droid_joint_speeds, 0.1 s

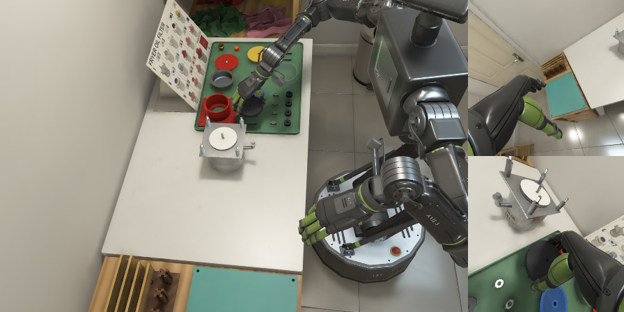R joints 44 55 -63 107 42 -53 35, 490 -214 843, 1 1 -100, 94 34 1, 94, tips 15 -6 124, 21 102 125, 3 103 125, -13 98 121, -27 96 107. L joints 7 84 43 106 89 -103 13, 347 478 1218, 0 0 -100, -100 0 0, 96, tips 15 12 123, 21 -106 124, 4 -106 125, -13 -107 122, -28 -104 102. Torso joints 448. Base. Camera 501 878 2087, 4 -57 -82, -99 6 -9

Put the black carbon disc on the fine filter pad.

[0.57, -0.29, 0.09, 0.08, 0.32, -0.68, 0.04, 0.18, 0.000, 0.000, 0.000, 0.000, 0.000, 0.000, 0.000, 0.000, 0.000, 0.000, 0.000, 0.000, 0.000, 0.000, 0.000, 0.00, 0.02, -0.01, -0.02, 0.02, 0.01, 0.00, 0.00, 0.000, 0.000, 0.000, 0.000, 0.000, 0.000, 0.000, 0.000, 0.000, 0.000, 0.000, 0.000, 0.000, 0.000, 0.000, -0.006, 0.000, 0.000, 0.00]
